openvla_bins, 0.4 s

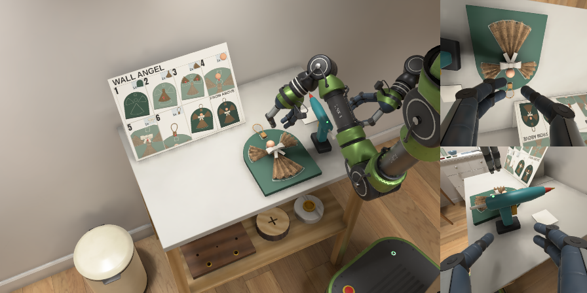R 447 -105 1500, -81 39 45, -1 -77 64, 65, tips 0 -42 146, 12 42 147, -12 40 147. L 191 -75 1443, -17 61 77, -93 17 -33, 23, tips 0 20 145, 12 -19 147, -12 -19 147. Base. Camera 1234, -5 -63 -77

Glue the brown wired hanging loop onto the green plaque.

139 121 119 124 149 132 133 128 128 128 128 128 128 128 128 128 129 128 126 128 128 129 46 128 128 128 128 128 128 128 128 128 128 128 128
